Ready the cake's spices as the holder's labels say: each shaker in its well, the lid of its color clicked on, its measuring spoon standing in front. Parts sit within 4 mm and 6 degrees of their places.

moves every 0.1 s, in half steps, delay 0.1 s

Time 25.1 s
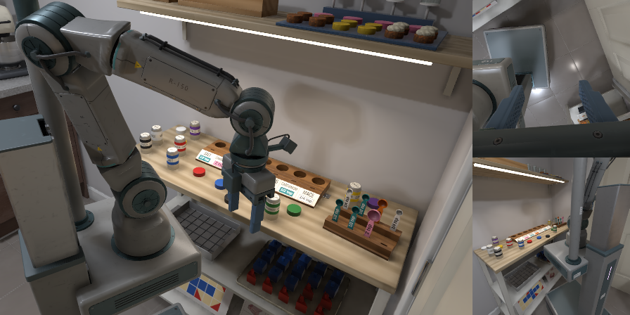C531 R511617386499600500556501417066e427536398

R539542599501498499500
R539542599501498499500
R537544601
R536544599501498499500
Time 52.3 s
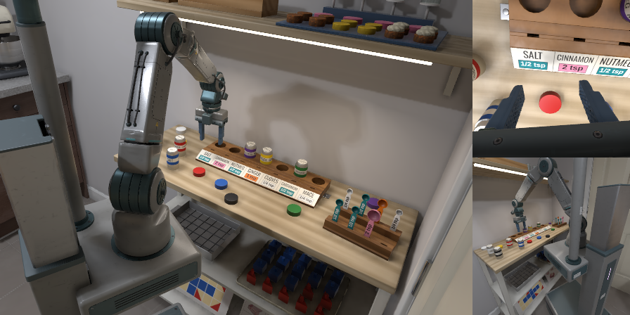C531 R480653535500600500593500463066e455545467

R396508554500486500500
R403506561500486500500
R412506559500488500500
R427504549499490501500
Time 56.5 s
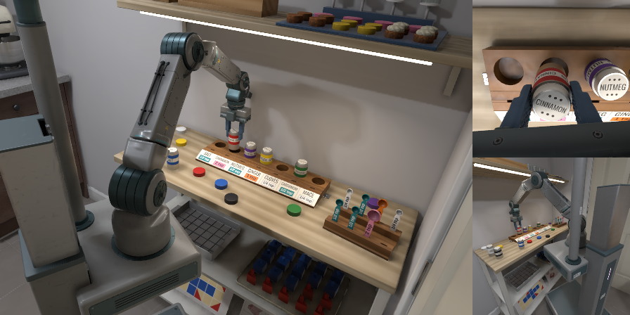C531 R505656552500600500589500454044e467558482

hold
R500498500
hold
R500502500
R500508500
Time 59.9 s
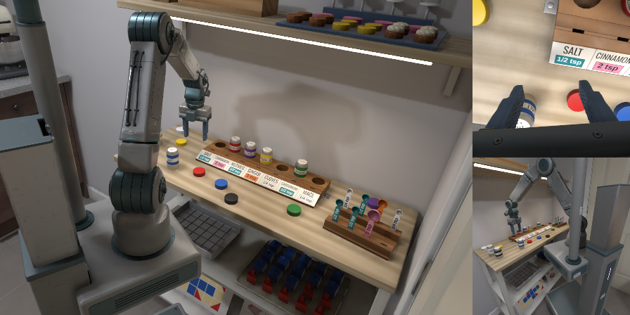C531 R464653539500600500595500470066e450545468

R390506516499486501500
R392506530499488501500
R394506537500488500500
R395506542500486500500
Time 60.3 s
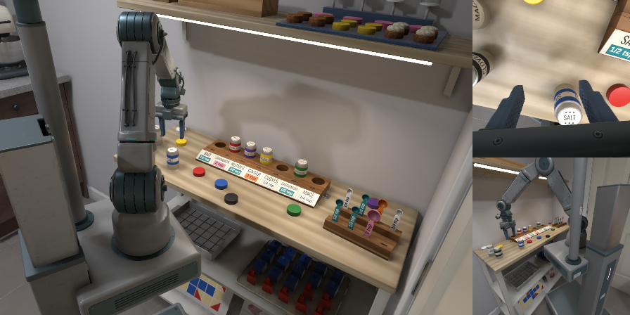C531 R442654542500600500598500479066e443545469

R395506542500486500500e454526531
R405504540500488500500e456528529
R416504535501490501500e462526527
R440502525e474518520
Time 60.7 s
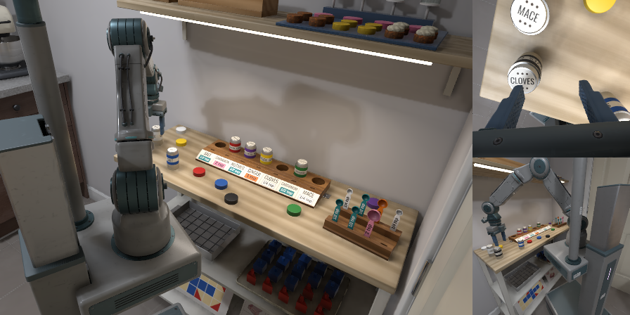C531 R422655550501600500599499488066e434550475

R463502517e484512513
R483500506500500500500
hold
R500498500
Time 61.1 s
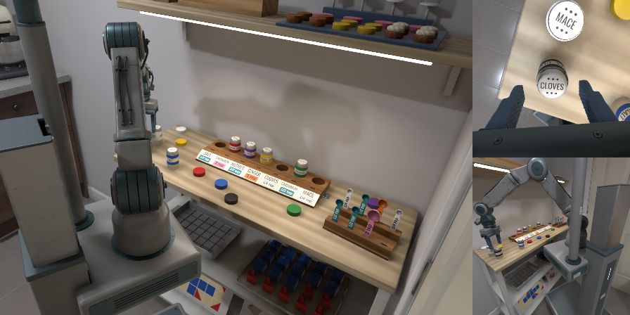C531 R415655553500600500599500490066e430553478

hold
hold
R501520499
R501542499
R501554499
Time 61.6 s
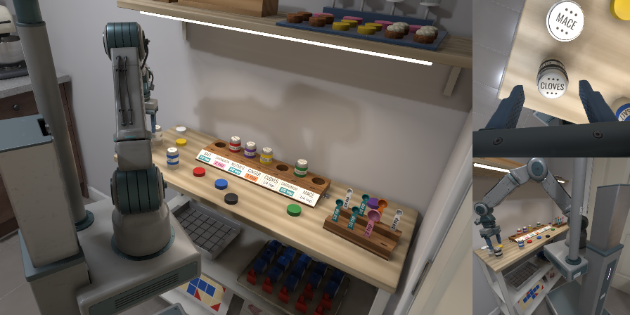C531 R415656553500600500599500490066e430554478

R501550499
R501534499
R501522499
hold
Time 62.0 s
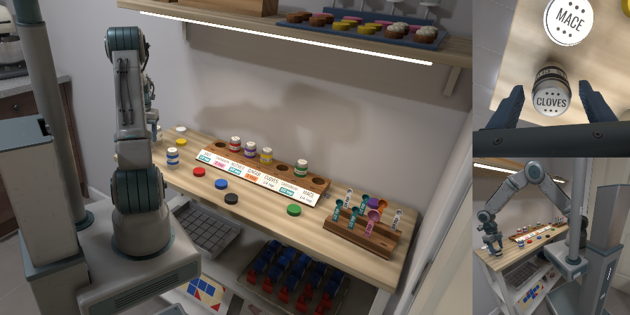C531 R415666553500600500599500490066e429557482

hold
hold
R500500500500498500460
R500500500500498500460
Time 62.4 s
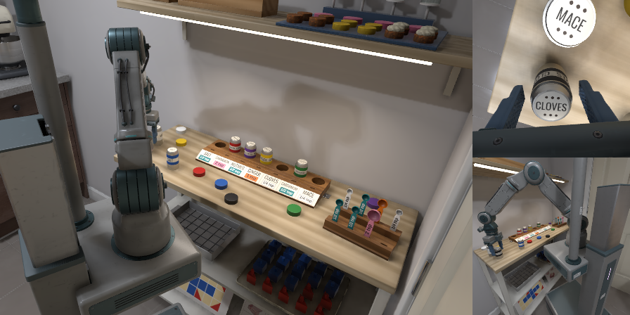C531 R415667553500600500599500490065e429557482

R500500500500500500460
R500500500500502500490
R500492500500500500490
R500482500500500500490
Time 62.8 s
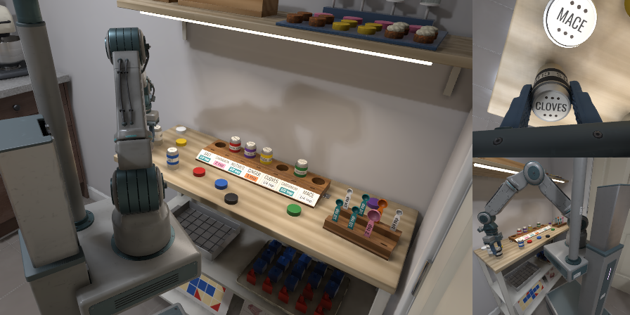C531 R415667553500600500599500490044e429558482

R501462499
R506444497500502500500
R516430493500504500500
R533428488500506500500
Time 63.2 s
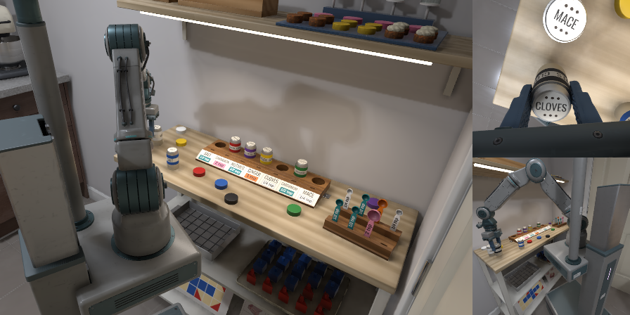C531 R416659552500600500599500489044e430555480

R551438481500508500500
R568454472500510500500
R585472467500512500500
R599488461500514500500
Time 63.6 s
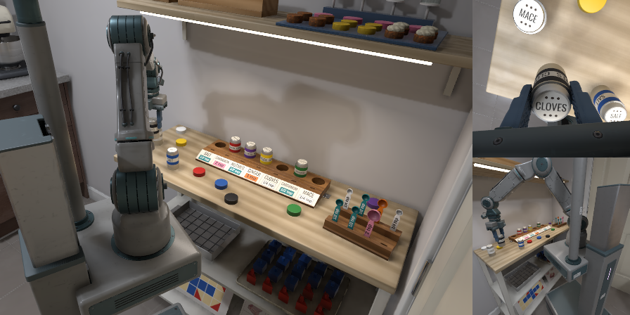C531 R427648548500600500599500483044e435548472

R609498457500514500500
R612500457499514499500
R614500456499514499500
R615500454500514500500
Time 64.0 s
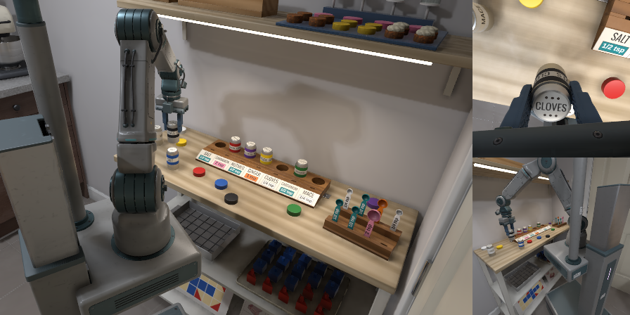C531 R449647540500600500596500474044e443543465

R615500454500516500500
R615500454500516500500
R614502456499514499500
R615502454499514499500e527498490
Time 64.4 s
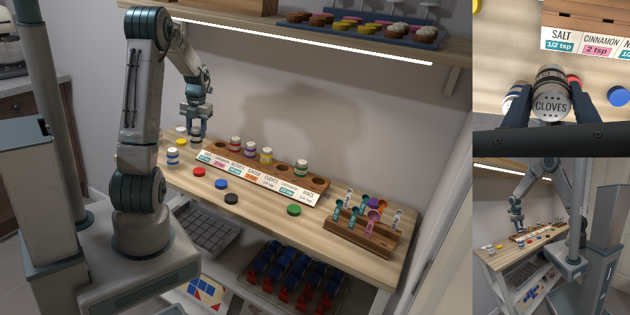C531 R472647531500600500593500464044e450541460

R615500454500514500500e527500493
R614500456500514500500
R615500454499514499500
R616500456499516499500
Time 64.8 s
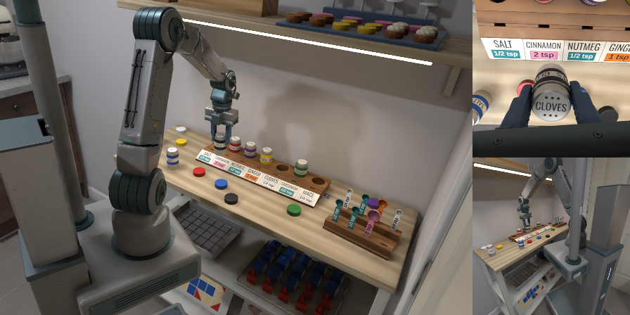C531 R495647523500600500589500455044e456541459

R615500457500516500500
R618500463500514500500
R616500473500514500500
R615500491499514499500
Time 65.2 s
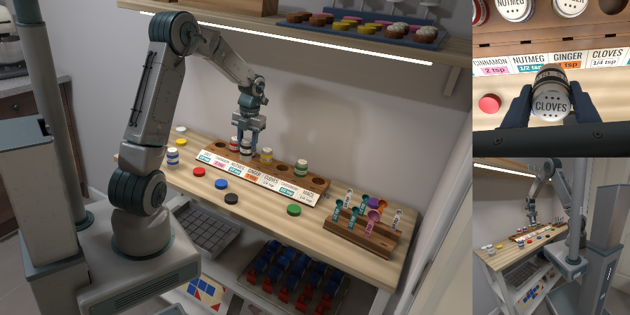C531 R518648515499600500584500446044e465543460

R614502511500514497500
R611504531501514499500
R600514539501512499500
R580530539500510500500
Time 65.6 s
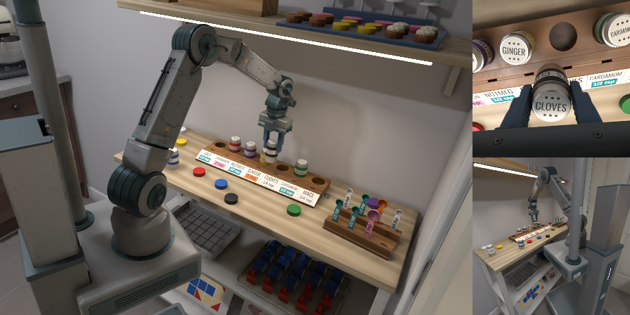C531 R541648518500600500578500438044e477550467

R555540530
R528540517501504499500
R510528504
hold
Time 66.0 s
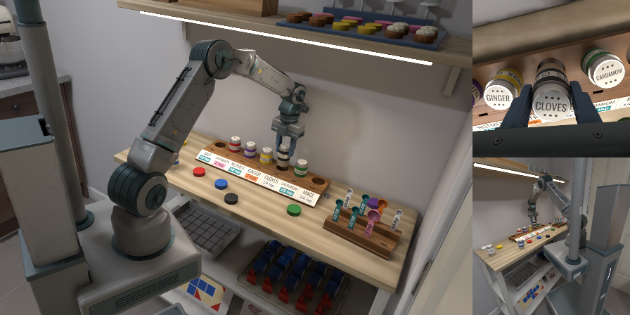C531 R551656523500600500576500435044e487560475

hold
hold
R499506501
R501514501
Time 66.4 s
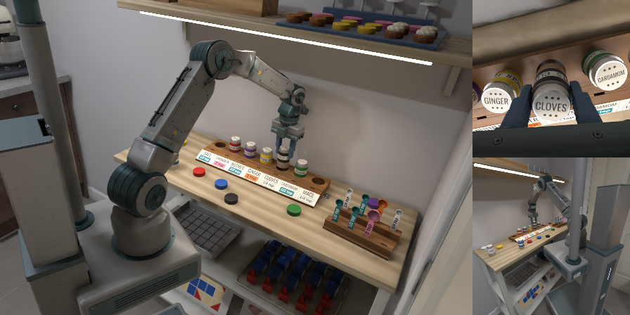C531 R551657523500600500576500435044e487561475

R501522501
R500524500e501512513
R499528499
R500528500
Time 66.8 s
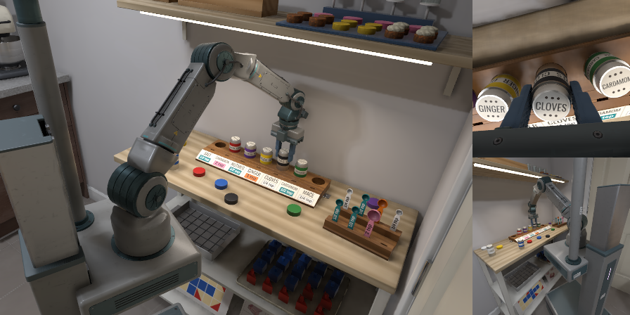C531 R551661523500600500576500435044e487562476

R501522499
R501514499
hold
R500502500
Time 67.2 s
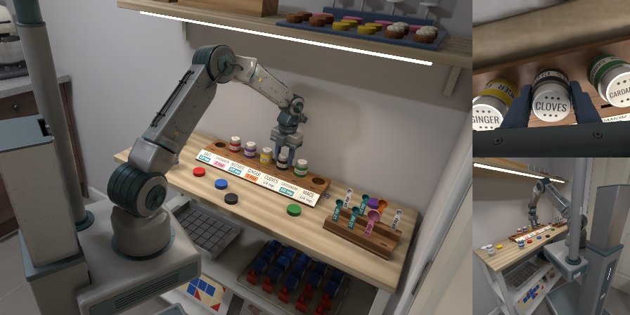C531 R551665523500600500576500435044e488564478

hold
hold
R500502500500500500512
hold
hold
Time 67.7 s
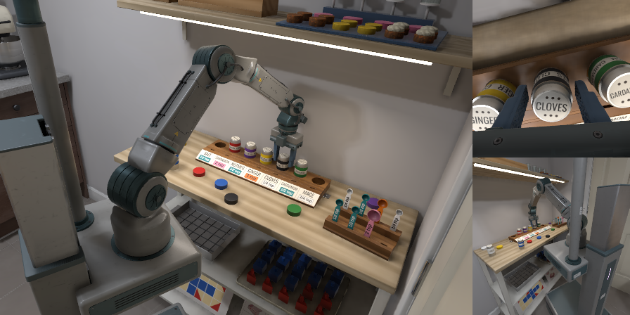C531 R551666523500600500576500435055e488564478

hold
R500492500
R500480500
R500466500
R500454500
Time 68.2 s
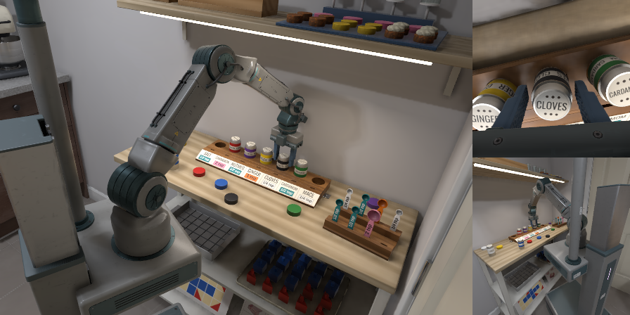C531 R551664523500600500576500435056e488564477

R490450499500498500500
R476452496
R449462491500494500510
R421476488500490500500
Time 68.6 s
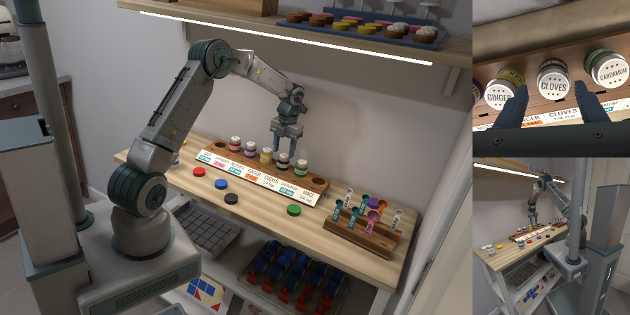C531 R549655523500600500576500435056e485559474

R398488488500486500500
R391496486499486501500
R390504485499486501500
R390506485500484500500
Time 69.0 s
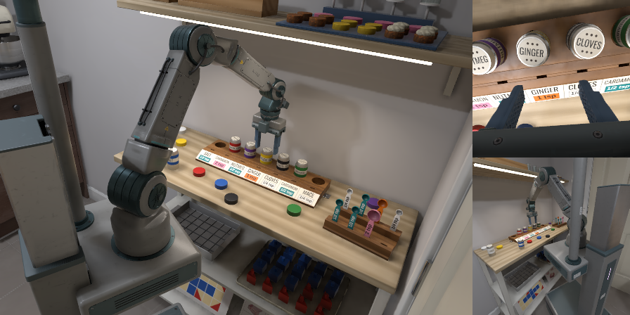C531 R531651520500600500581500442066e474550468

R388504486500484500500
R390504491500484500500
R390506496499486501500
R388506500499486501500
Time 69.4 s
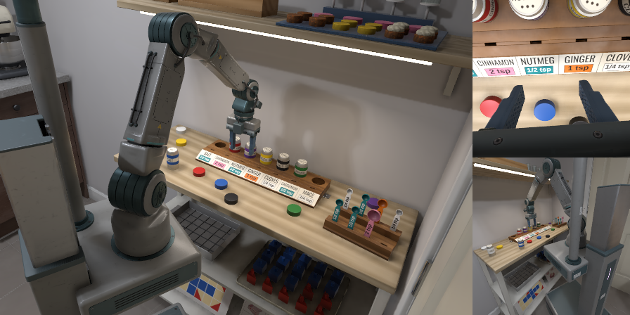C531 R509652517501600500587500451066e463543461

R388504506499484501500
R391504512500484500500e458488488
R391504517501484501500
R390506522501486501500
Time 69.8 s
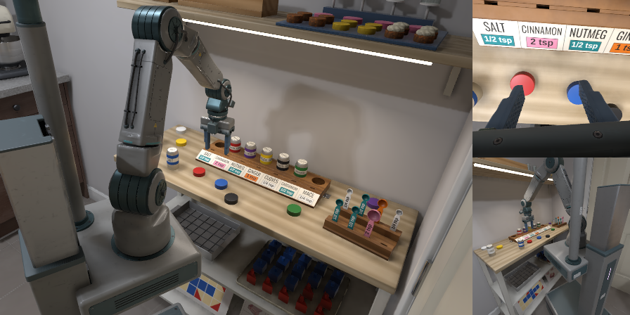C531 R486653518501600500592499461066e455540457

R390506522500486500500
R391504523500486500500
R394504520499486501500
R406504519499488501500
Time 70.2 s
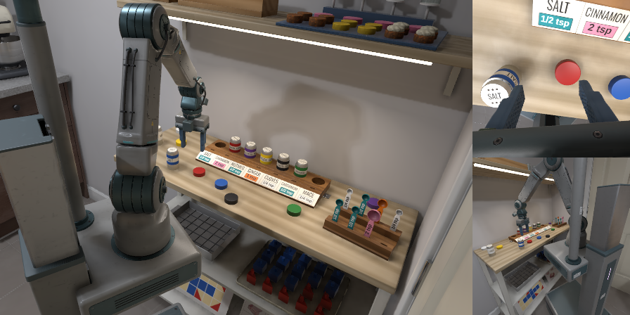C531 R464655522501600500595499470066e448539457

R426504514500492500500
R449502511501496501500
R472500505
hold
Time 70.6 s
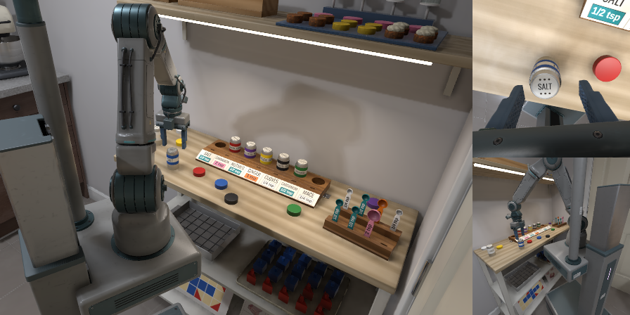C531 R448655525501600500597499476066e444540458

hold
hold
hold
hold
R501520499
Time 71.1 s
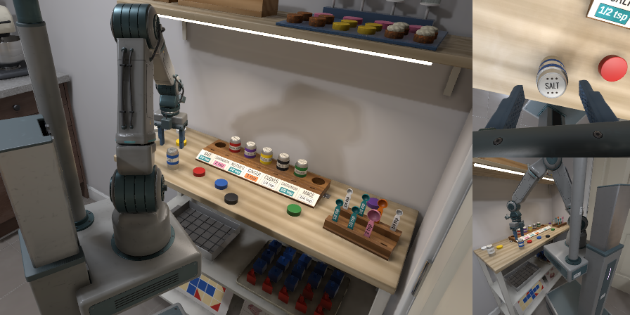C531 R447655525500600500597500476066e443540458

R501540499
R501554499
R500548500500498500500
R500536497
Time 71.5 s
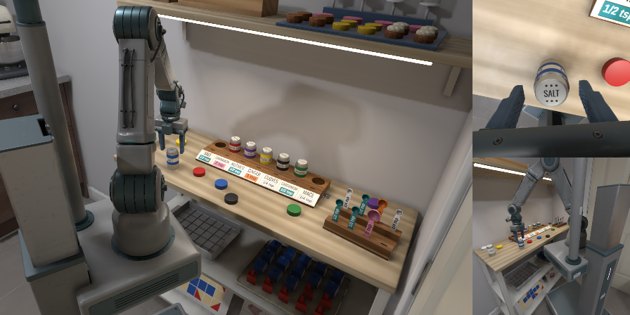C531 R447662525500600500597500476066e443542462

R500522500
hold
hold
hold
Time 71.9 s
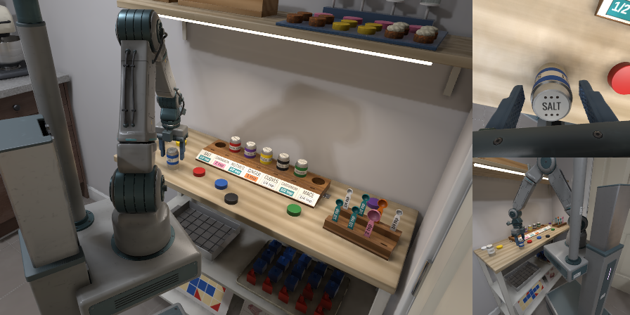C531 R447667525500600500597500477066e443544466

R500500500500500500460
R500500500500500500460
R500500500500500500460
R501500499500500500490
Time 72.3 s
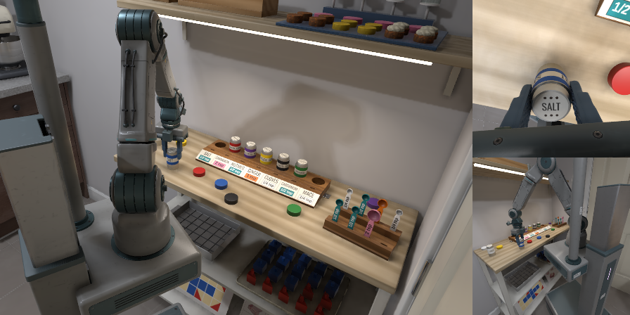C531 R447667525500600500597500477044e443544466

R501492499500500500490
R501482499500500500490
R506470506500502500500
R518464516500506500500
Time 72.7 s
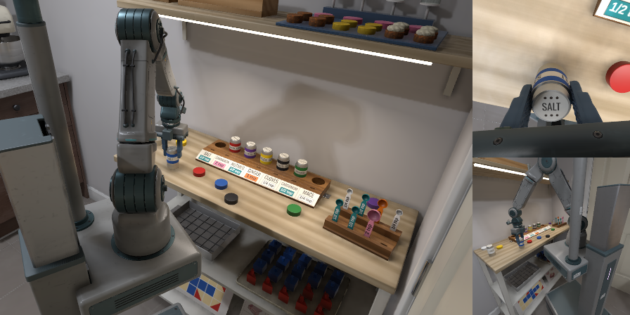C531 R447665525500600500597500477044e443543465

R539462531500510500500
R558460547500514500500
R572464559500518500500e514514526
R579470563500522500500
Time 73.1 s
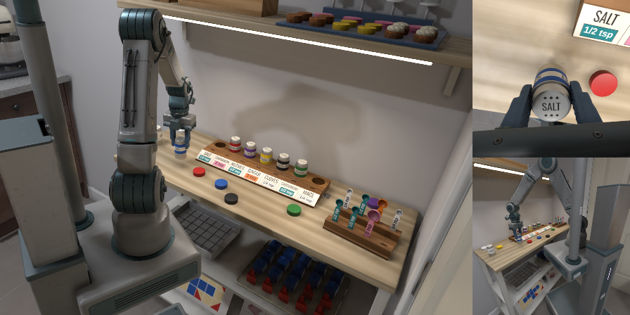C531 R456657533500600500595500469044e445543464

R580478567500522500500
R583488567501520499500
R583498567501520499500
R581506566501522499500
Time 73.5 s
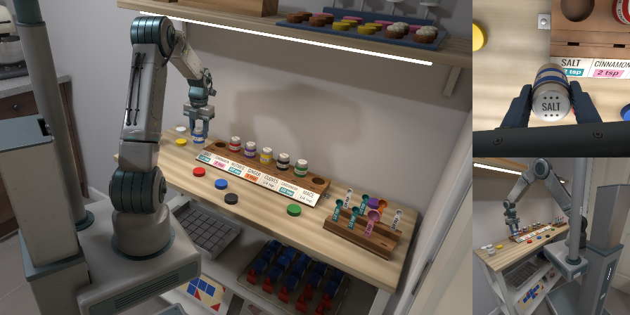C531 R472654546500600500590500456044e450548473

R577510564500520500500
R570514557500516500500
R555514544500512500500
R537508529501508499500
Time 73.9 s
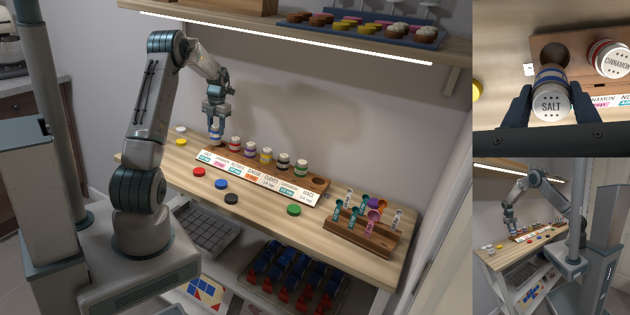C531 R487656559500600499583500444044e457558484

R518504516
hold
hold
hold
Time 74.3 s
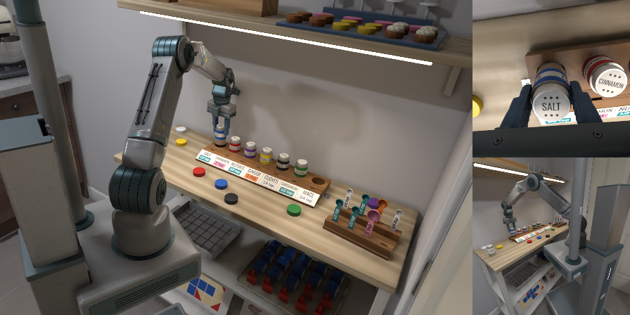C531 R490657562500600500582500442044e459562488

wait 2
R500504500
R500510500
R500520500
R501526499
R501530499
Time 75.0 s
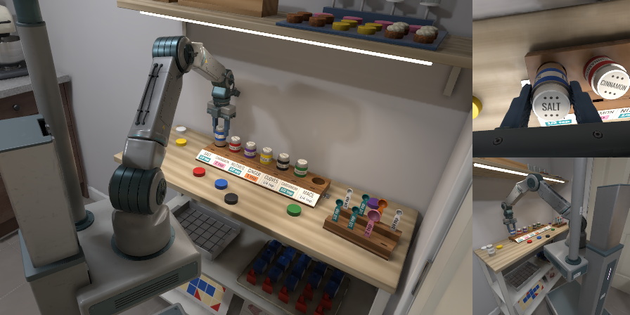C531 R490659562500600500582500442044e459562488

R500528500
R500522500
R500514500
hold
